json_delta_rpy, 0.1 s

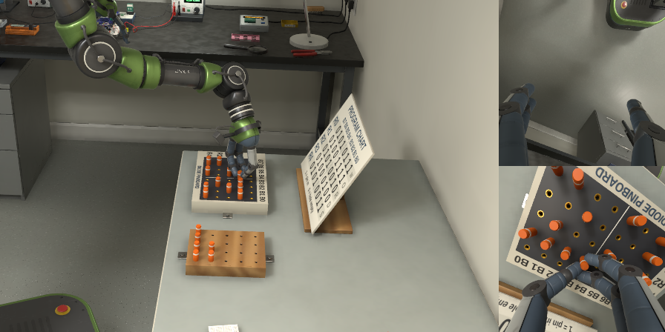R 568 -285 58, 0 0 -100, -21 98 0, 0, tips 0 -7 143, 12 12 146, -12 -1 142. L 441 594 138, 0 0 -100, -100 0 0, 126, tips 0 75 145, 12 -74 147, -12 -74 147. Base. Camera -85 -1660 895, 39 79 -47, 91 -41 5

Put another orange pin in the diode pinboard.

{"right": {"position": {"x": -0.5, "y": 0.3, "z": -0.6}, "thumb": {"thumb_x": 0.0, "thumb_y": -5.1, "thumb_z": 4.0}, "index": {"index_x": 0.0, "index_y": 5.4, "index_z": 4.0}, "middle": {"middle_x": 0.0, "middle_y": 0.9, "middle_z": 1.2}}}
